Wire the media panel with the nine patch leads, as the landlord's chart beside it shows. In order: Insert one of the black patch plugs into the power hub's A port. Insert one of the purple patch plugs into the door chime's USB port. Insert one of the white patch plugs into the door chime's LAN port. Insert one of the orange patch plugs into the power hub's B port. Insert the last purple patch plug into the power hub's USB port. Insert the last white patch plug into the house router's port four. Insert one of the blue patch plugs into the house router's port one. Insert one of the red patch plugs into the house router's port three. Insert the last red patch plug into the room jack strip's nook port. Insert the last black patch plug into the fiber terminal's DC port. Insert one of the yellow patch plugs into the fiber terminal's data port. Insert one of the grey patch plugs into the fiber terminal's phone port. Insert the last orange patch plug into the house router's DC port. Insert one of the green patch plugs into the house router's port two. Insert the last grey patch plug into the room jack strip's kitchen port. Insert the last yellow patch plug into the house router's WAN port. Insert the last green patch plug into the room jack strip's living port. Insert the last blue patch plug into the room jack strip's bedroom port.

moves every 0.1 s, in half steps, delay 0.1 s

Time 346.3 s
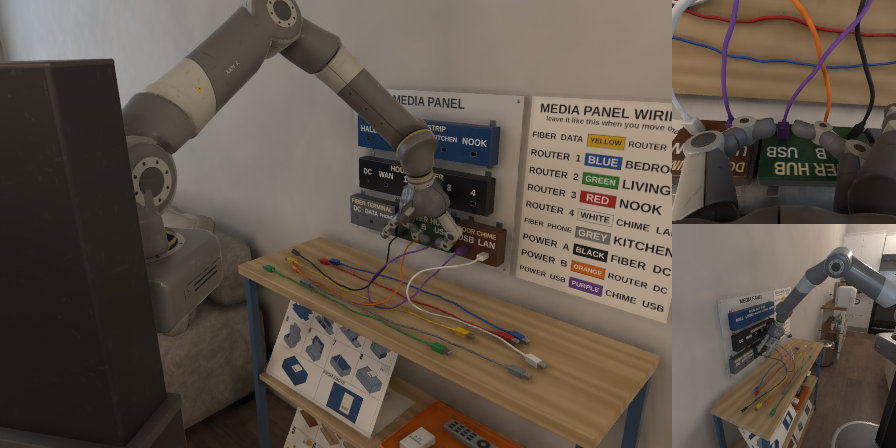C519 R556615547522594525429498571018t500478658i530625656m500519660r470625657e470491498

R476452438501520502500e467446474
R488484430501530502500r500502498e478466481
R501502431498536501500i500500501r500503497e484482491
R505508436498536501500r500503497e488494502
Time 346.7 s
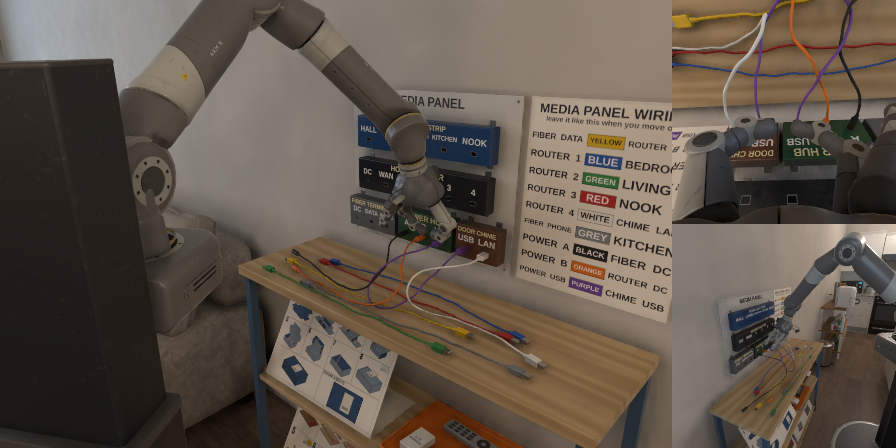C519 R552607534526594521442497582016t500479658i530625656m500518660r470621660e463479492

R508508437500536500500r500505496e488500507
R507510435500536500500r500503497e490502508
R507510435500536500500
R508510437500536500500r500505496
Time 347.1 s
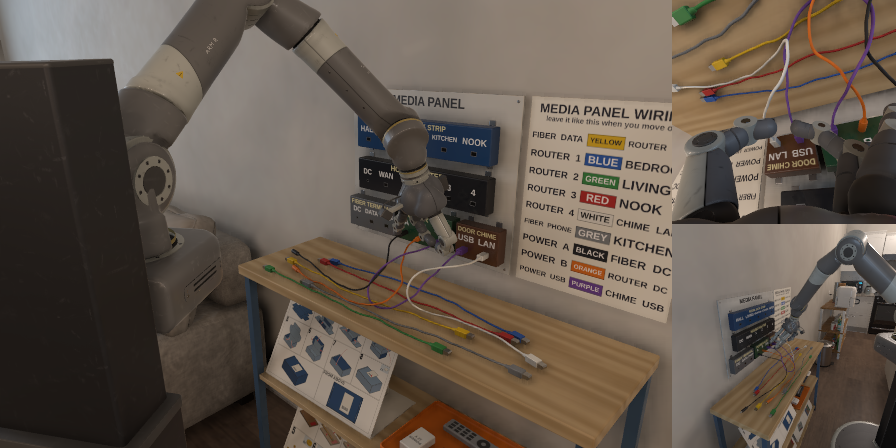C519 R554609519531594514467497594016t500479658i530625657m500518660r470621661e461478492

R508510437500536500500r500505496
R509510439500536500500
R508510437498536501500
R511510440500536500500
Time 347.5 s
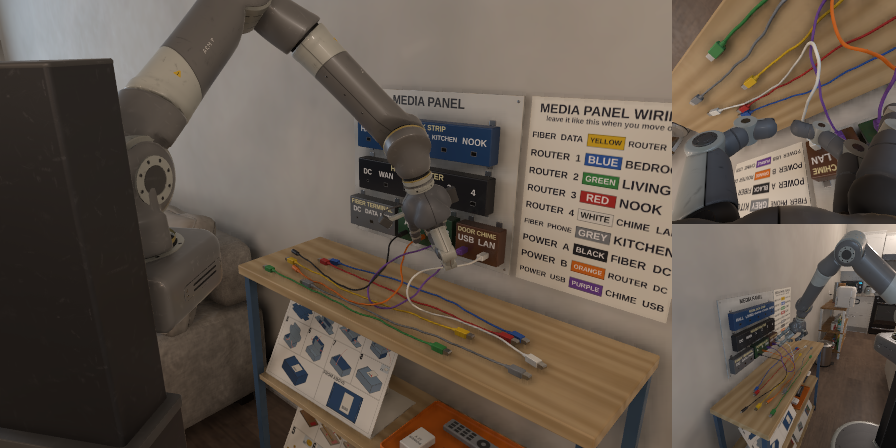C519 R556611505533594505494496600016t500479658i530625657m500518660r470624658e460480494

R517510444500536500500
R523508448499536498500e509526518
R528508457499536498500e512530519
R532510462500534500500
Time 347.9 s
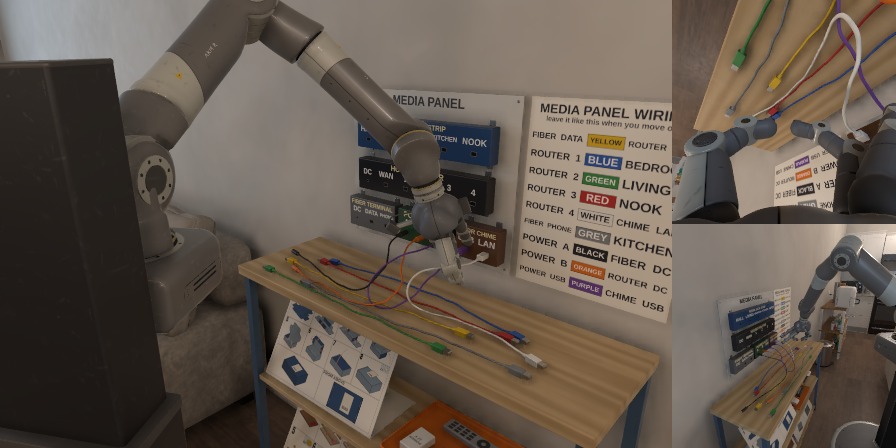C519 R560613493534594496522496597016t500479658i530625657m500518660r470625657e460484498

R538510464500534500500
R540510465500536500500
R539510468499536498500
R541510467499536498500
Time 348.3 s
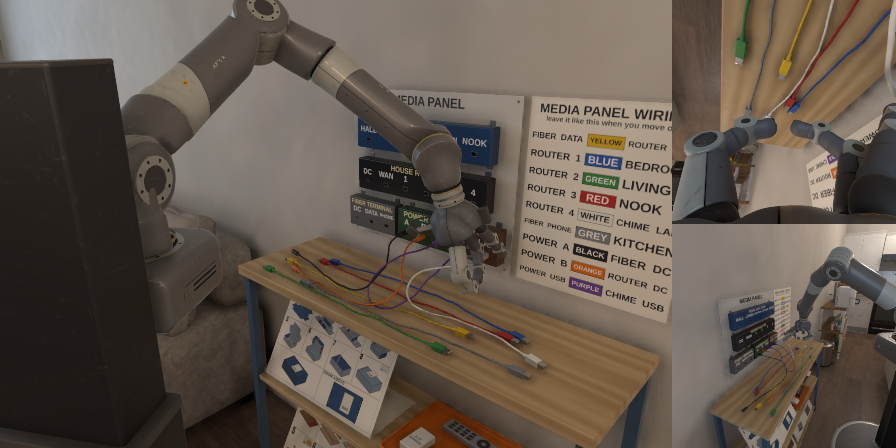C519 R568615485531594487548496588016t500479658i530625657m500518660r470625657e465493502

R541508467500536500500
R541508467500536500500
R541510467499536498500
R539512468501534497500
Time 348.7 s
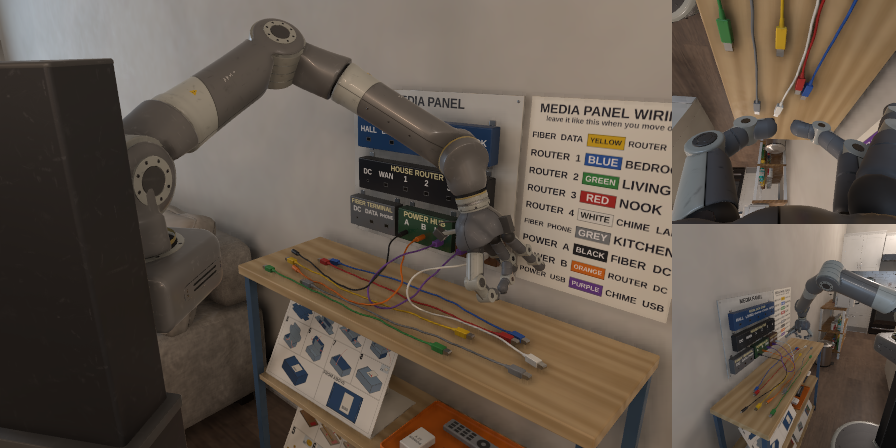C519 R577618478527594479571496571016t500479658i530625657m500518660r470625657e472504505

R541514467501534497500
R537530468500532500500
R530560478500526500500
R518570486499516498500e532552490
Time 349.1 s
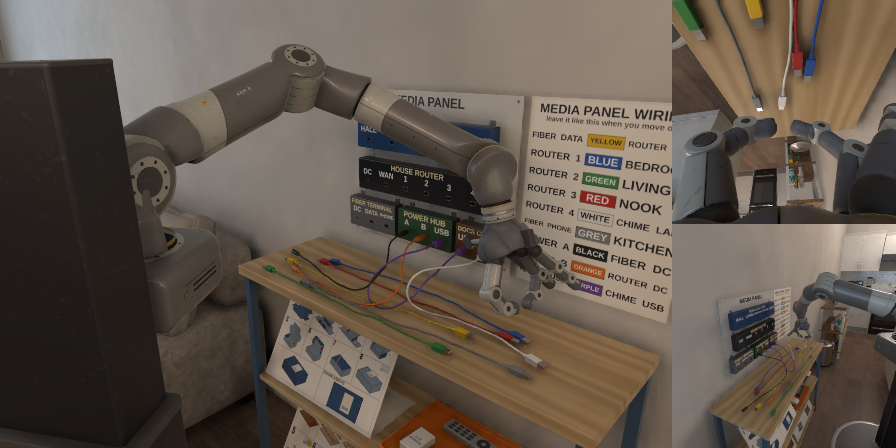C519 R586623471521594473586495550016t500479658i530625657m500518660r470625657e481515503

R506552493e518532495
R500526500
R498512501
R501506502502500499500
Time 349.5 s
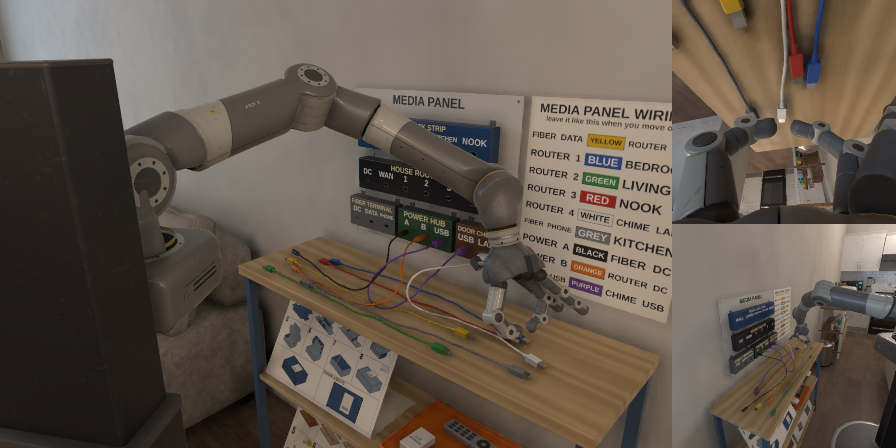C519 R587633469520594471589495546016t500479658i530625657m500518660r470625657e486524502

hold
hold
hold
hold
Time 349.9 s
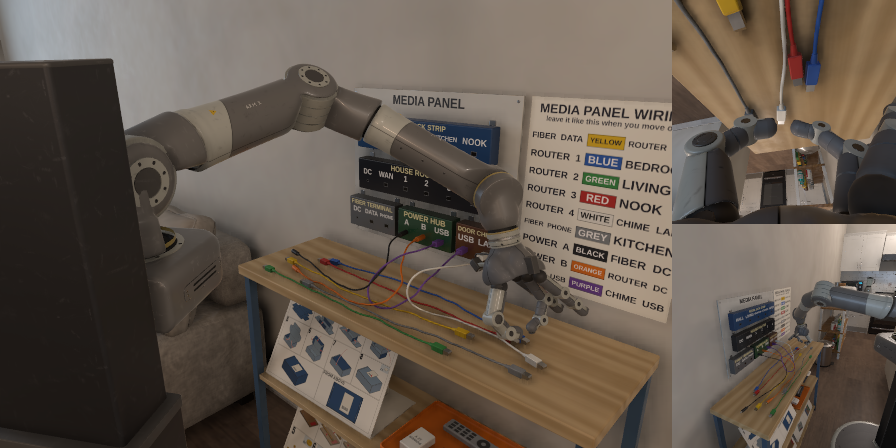C519 R587634470520594472589495546016t500479658i530625657m500518660r470625657e486524502

R503524490500492500500
R507546484500484500500
R505548485500486500500
R502536493
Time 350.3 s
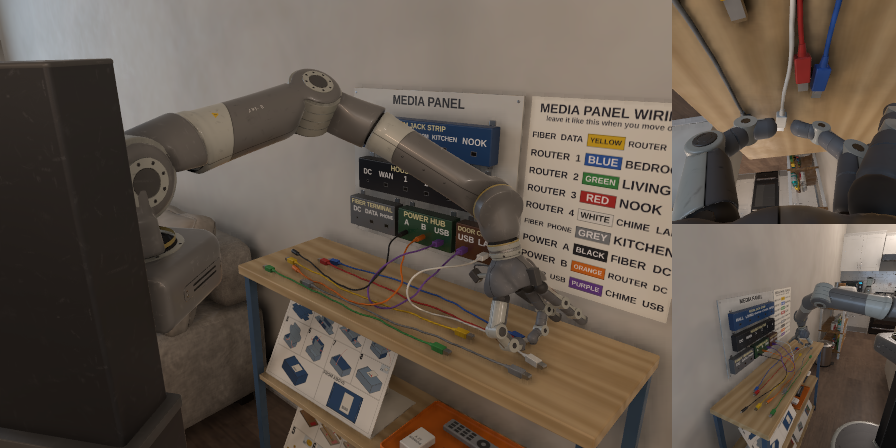C519 R588640468522594473585495552016t500479658i530625657m500518660r470625657e488526501

R499522498500498500500
R500514500
R500508500
hold
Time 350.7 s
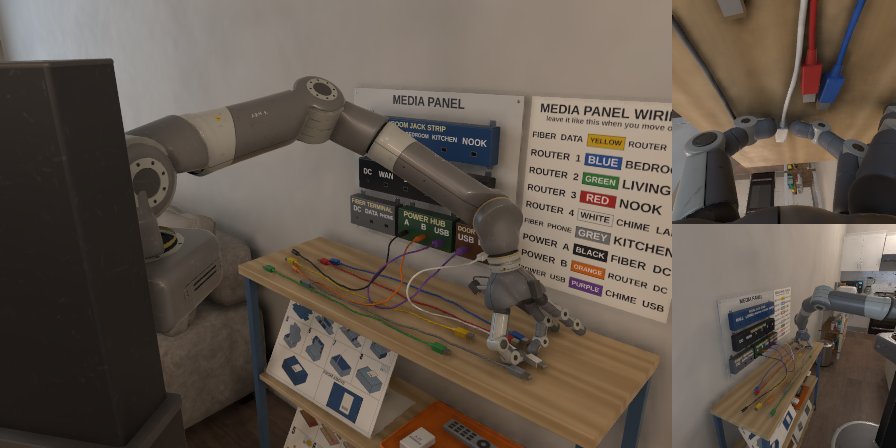C519 R588645467522594474584495554016t500479658i530625657m500518660r470625657e489530501

hold
hold
Rm500499500
Rt500505500m500495500
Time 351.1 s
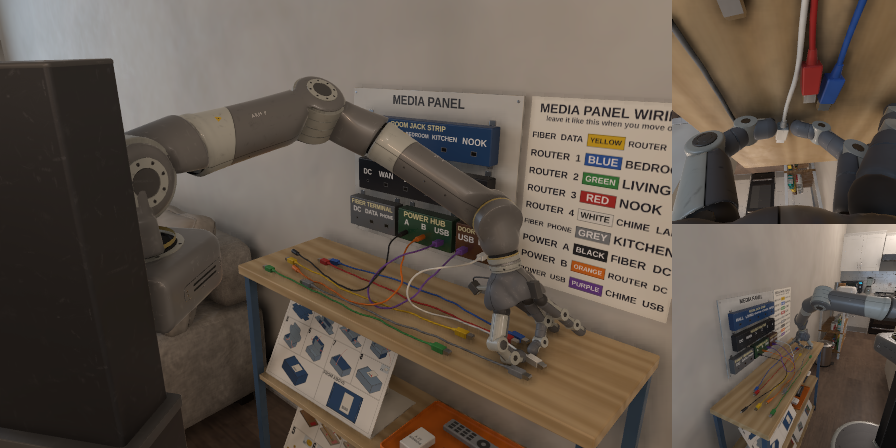C519 R588645467522594474584495554016t500479658i530625657m500518660r470625657e489530501

Rm500495500
Rm500495500
Rt500502498i500498501m500494496r500499501
Rt500507495i500494505m500485490r500496504
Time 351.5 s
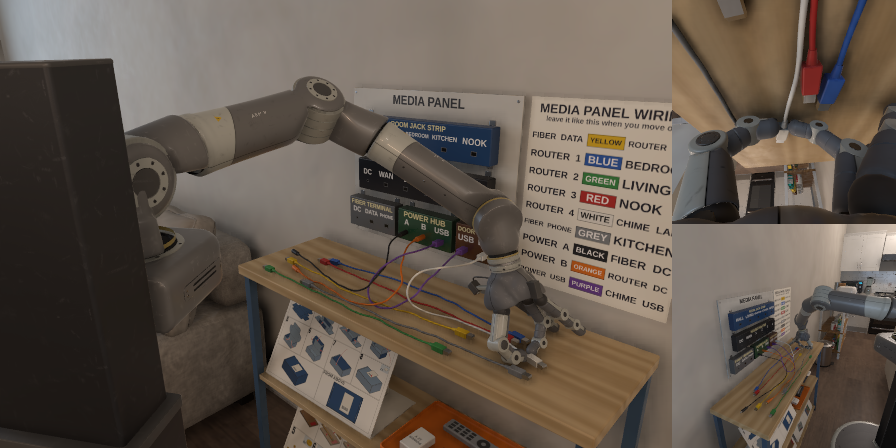C519 R588645467522594474584495554010t500482658i530625657m500515661r470625657e489530501

Rt500513492i500493506m500478485r500492506
R500494500t500512492i500492506m500480487r500492507
R499484498t500512493i500492506m500482489r500492506
R499478498t500514492i500492506m500480488r500492506
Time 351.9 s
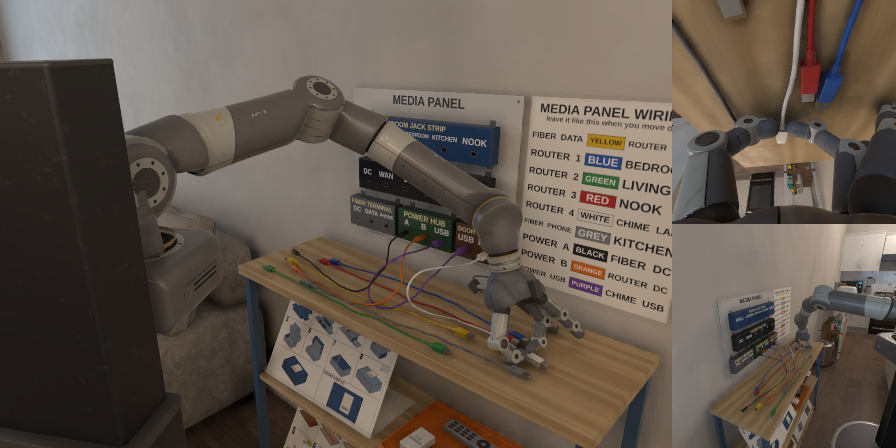C519 R588644467523594474584494554009t500482658i530618662m500514660r470618663e489529501

R500476500t500510494i500492505m500485492r500491506
R500476500t500508496i500492505m500489495r500497502
R500474500i500492505m500489494
R500480500i500492505
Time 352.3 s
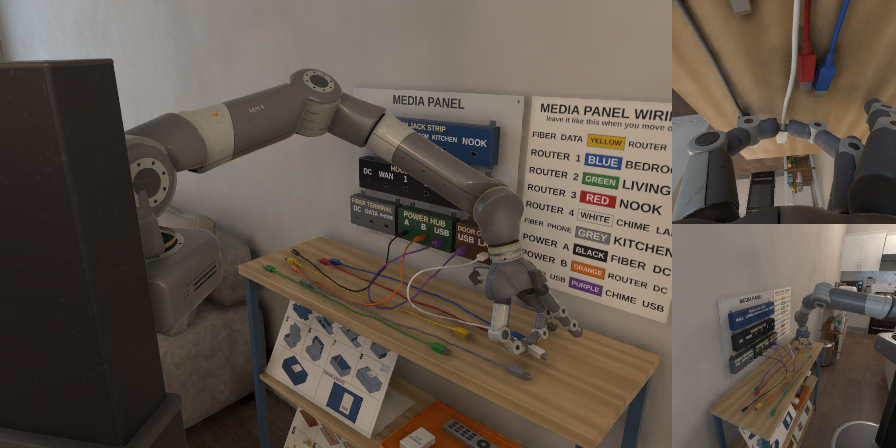C519 R588639467523594474584495554009t500482658i530608669m500514660r470604673e488526501

Ri500492505
Ri500491504
hold
Ri500502499r500506496
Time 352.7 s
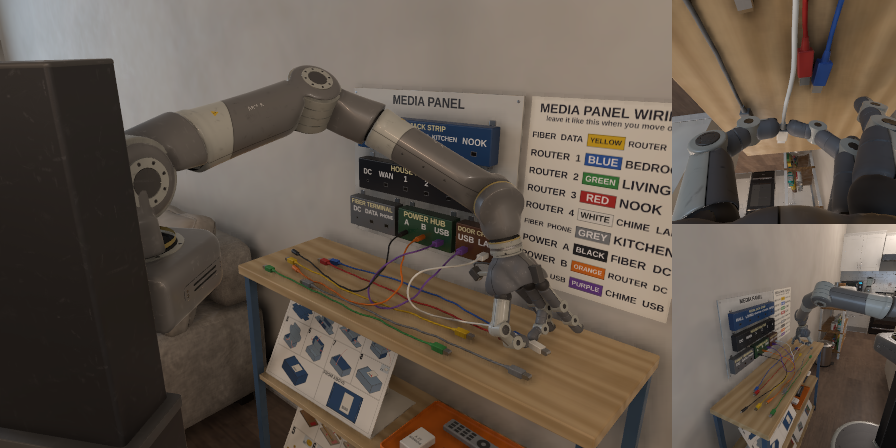C519 R588637467522594474584495554009t500482658i530597675m500514660r470604673e487525501

Ri500514492
Ri500515492r500506496
Ri500514491r500506496
Ri500514490r500506496
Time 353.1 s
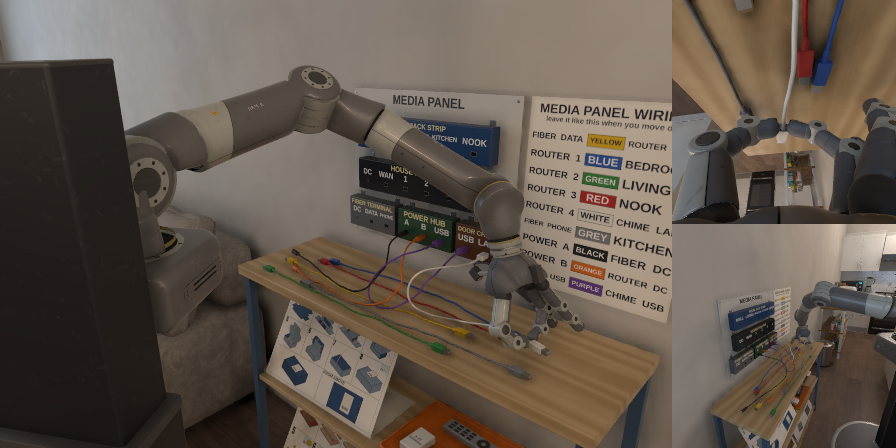C519 R588637467522594474584495554009t500482658i530610668m500514660r470608670e487525501

Ri500512491r500505496
Ri500509493r500505496
Ri500506495r500505496
hold
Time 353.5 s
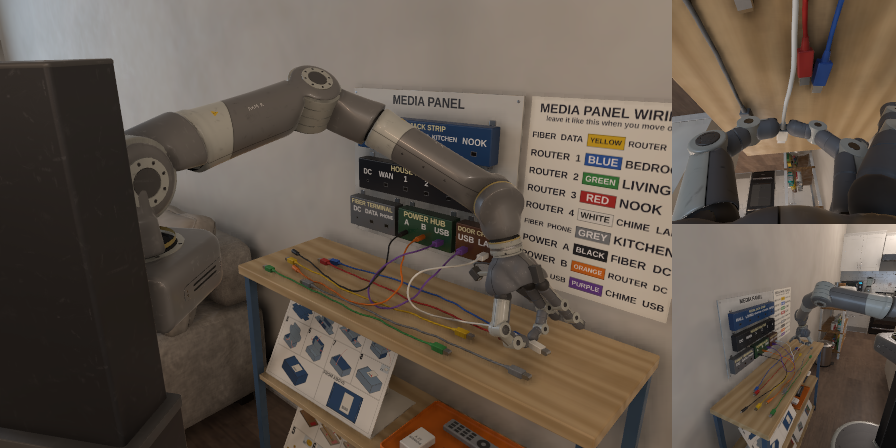C519 R588637467522594474584495554009t500482658i530623658m500514660r470612668e487525501

hold
R495462508500492500500
R488426520499482498500e472438506
R483430528499472498500e465430505
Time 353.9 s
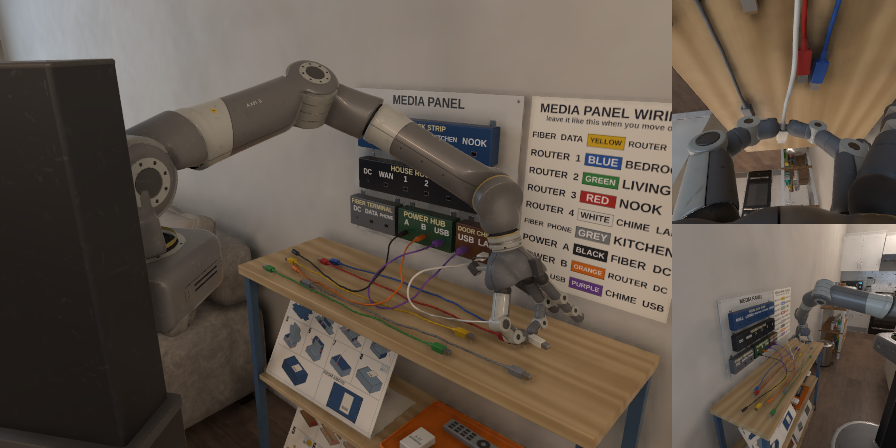C519 R588631468524594475582495558009t500482658i530625656m500514660r470613667e486523501

R478456532498466501500
R480470536498464501500
R478470537498464501500
R477470535498464501500
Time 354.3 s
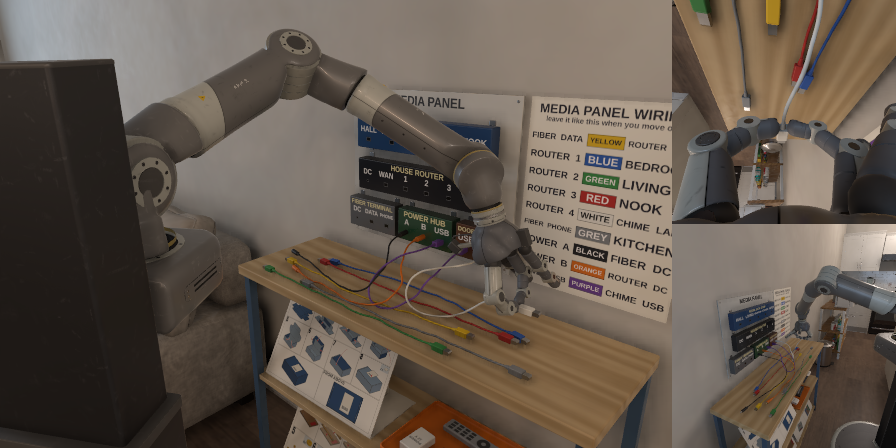C519 R583622476530593481564495577008t500482658i530626656m500514660r470613666e479509502

R478470537500464500500
R478472537500464500500
R478472537500464500500
R478472537498464501500
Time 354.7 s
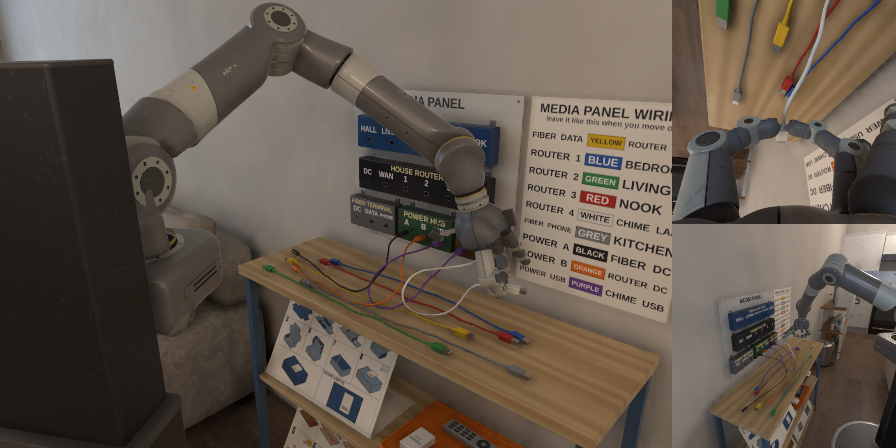C519 R578615484535593490540495592008t500482658i530626656m500514660r470613666e473498501

R480470536500464500500e482450475
R478470537500464500500e486448469
R477470535500464500500
R478472537500464500500
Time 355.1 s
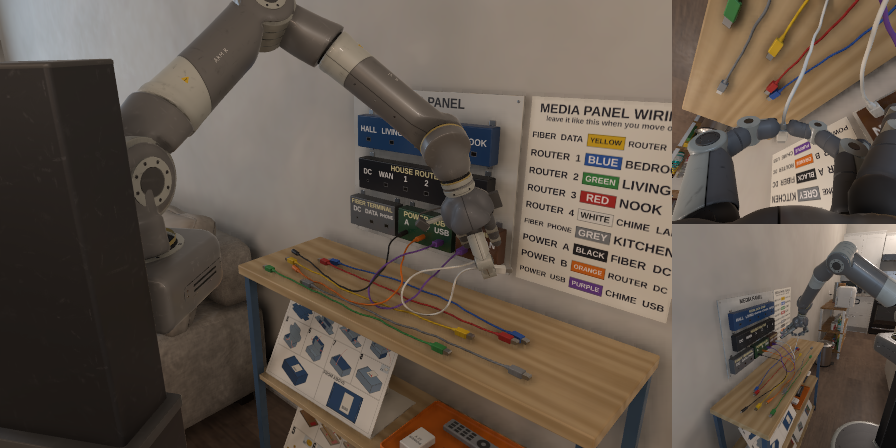C519 R573608492537593499512496599009t500482658i530626656m500514660r470613666e469487496

R480472536500464500500
R480470536500464500500
R478472537500464500500
R478472537500464500500
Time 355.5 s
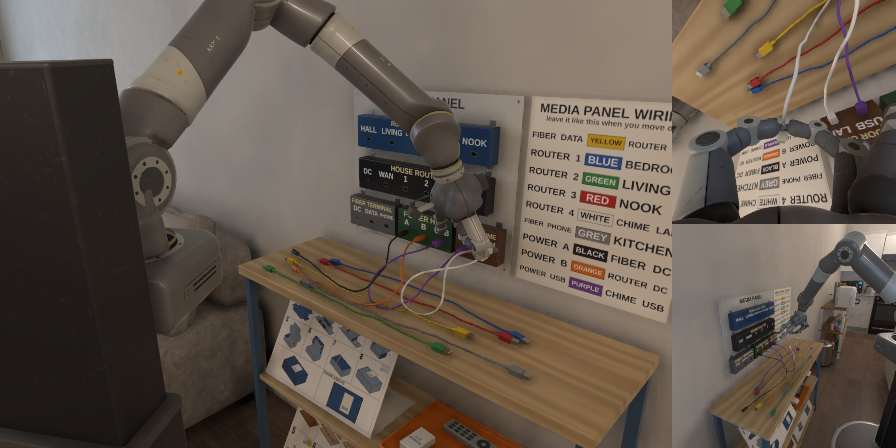C519 R569602501536593509484496599009t500482658i530626656m500514660r470613666e466479489

R480470536502464499500
R478470537502464499500
R478472537500464500500
R478472537500464500500e499476468
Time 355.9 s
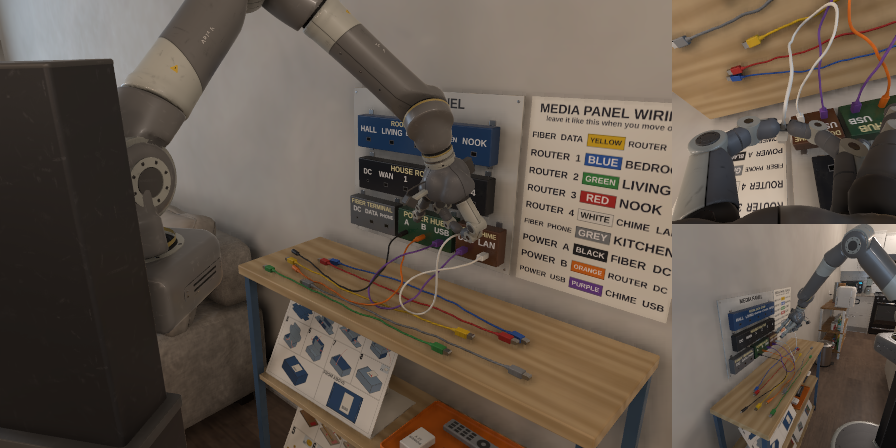C519 R564596509533592519457496590009t500482658i530626656m500514660r470613666e464472483

R480472538502464499500
R485472538502464499500
R491478544500466500500
R511492551500474500500
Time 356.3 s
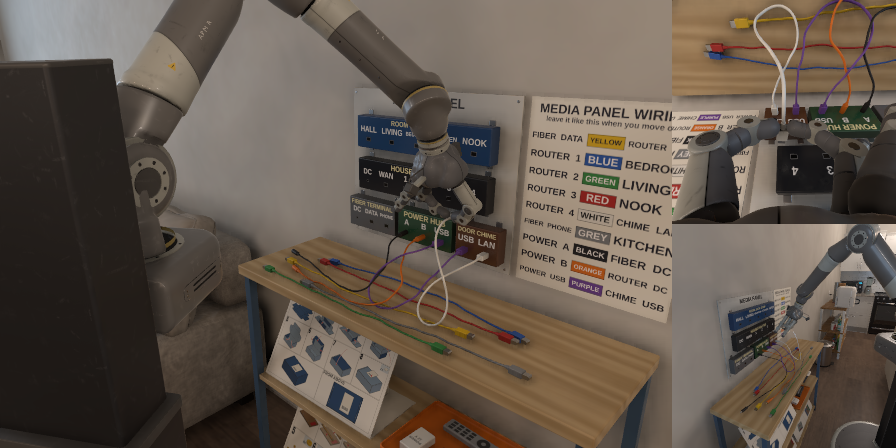C519 R559590518527592528434497575009t500482658i530626656m500514660r470614666e464468477

R530506549501486502500
R527510532
R514504514
R501498504501500497500
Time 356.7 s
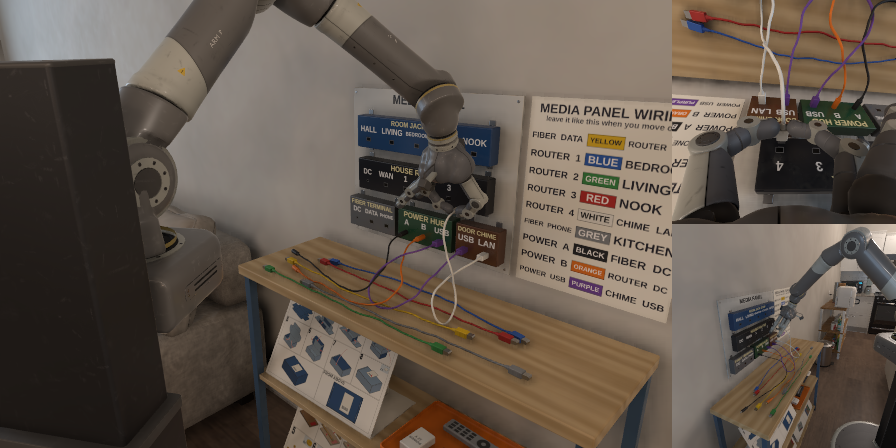C519 R564590527523593530427496568009t500482658i530626656m500514660r470614666e468473480

hold
R501500502
hold
hold
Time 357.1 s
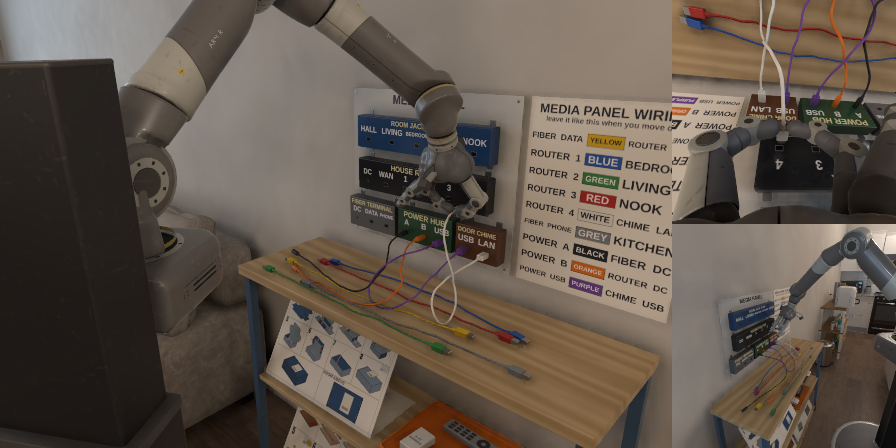C519 R564590527524592530427497568009t500482658i530626656m500514660r470614666e468473481

R499500498
hold
hold
R512494508
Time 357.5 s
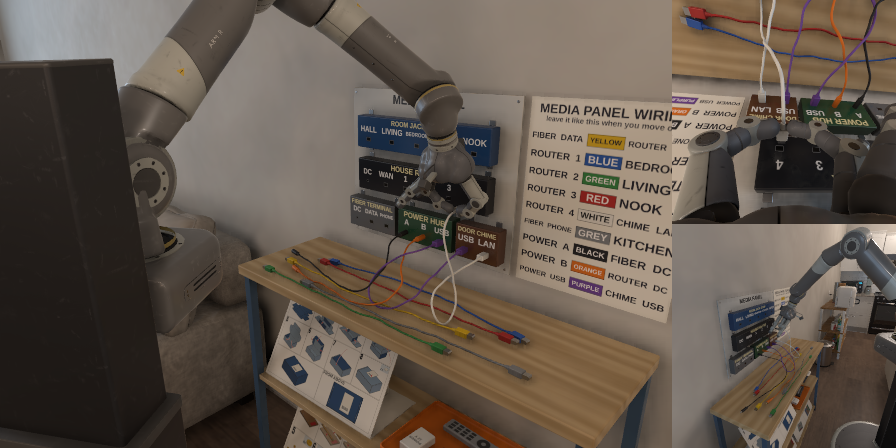C519 R564590527524592530427497568009t500482658i530626656m500514660r470614666e468473481

R522490517498500501500
R520496518
R511502513
R507504508
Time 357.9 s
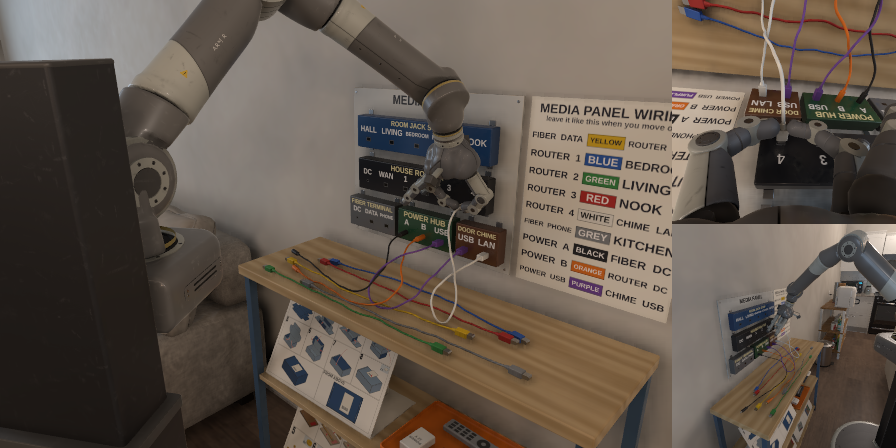C519 R568589530524593529427497568009t500482658i530626656m500514660r470614666e470475483

R507504508
R508502510
R508500510
hold
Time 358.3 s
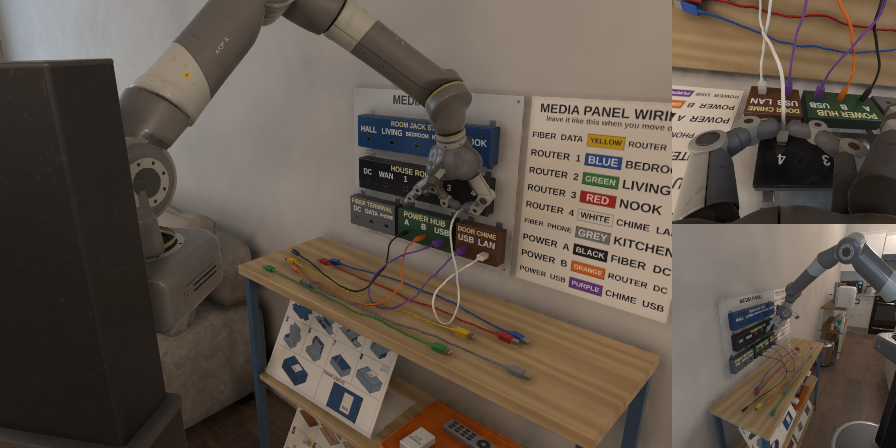C519 R569590531524593529427497568009t500482658i530626656m500514660r470614666e471477484

hold
hold
hold
hold
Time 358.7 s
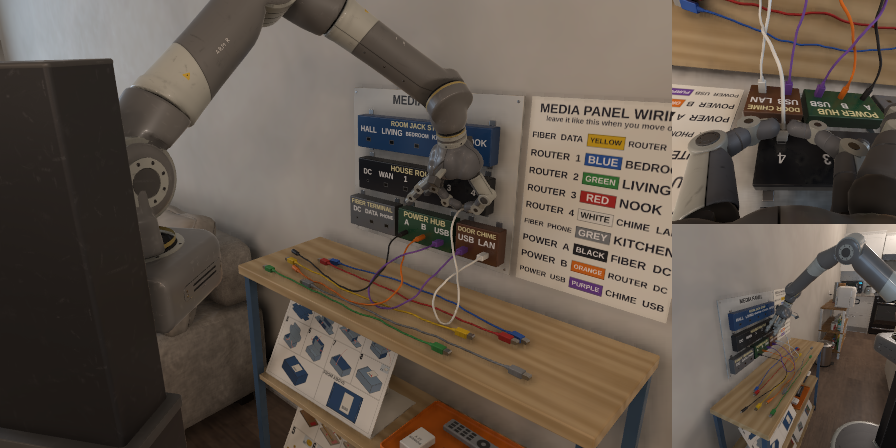C519 R570590532524593529427497568008t500483658i530626656m500514660r470614666e471478484

hold
hold
R504500505
R507500508
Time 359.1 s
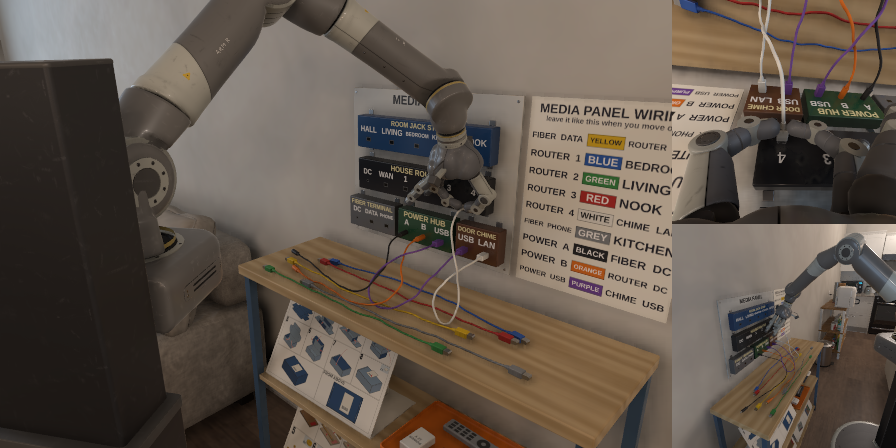C519 R570590532524592530427497568008t500483658i530626656m500514660r470614666e471478484

R511498511
R514498514
R515500516
R515500516r500505496
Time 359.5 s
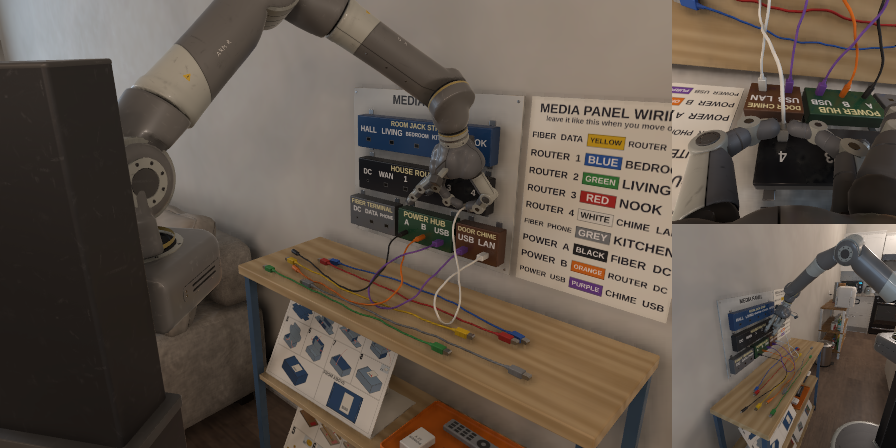C519 R571590533524593529427497568009t500483658i530626656m500514660r470614666e472479485

hold
R509500512r500505496
Rr500505496
Rr500505496
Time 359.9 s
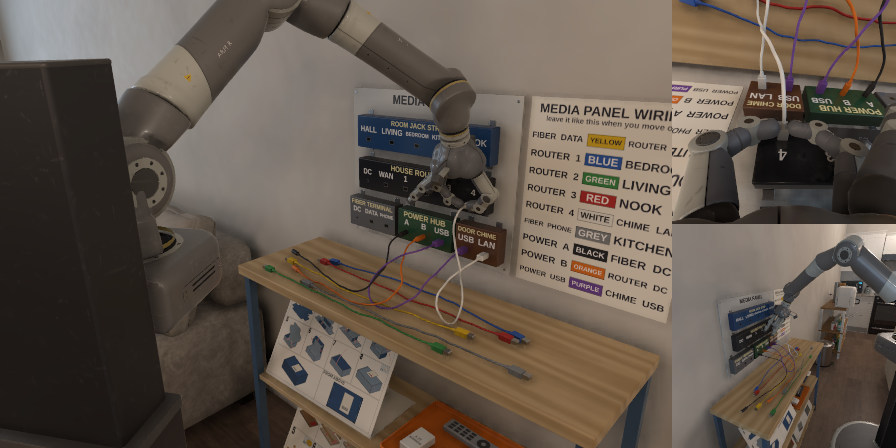C519 R571590534524593530427497568009t500483658i530626656m500515660r470616664e473480485

Rt500505497m500491495r500502499
R504500505t500502499m500497499r500499501
R501500502t500499500m500501500r500497502
R500502500t500498500m500502500
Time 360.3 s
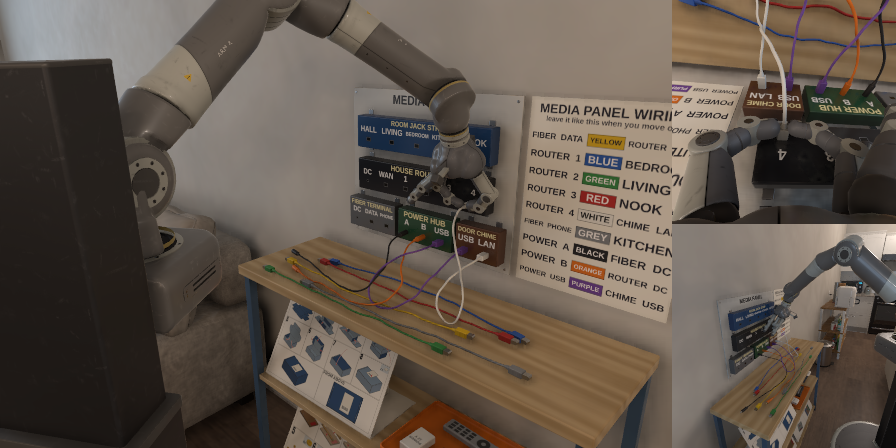C519 R571590534524592530427497568009t500483658i530626656m500515660r470619662e472479485

Rt500496500m500504500
Rt500496500m500504500r500502499
R500500500t500496500r500503498
Rt500498500r500502499
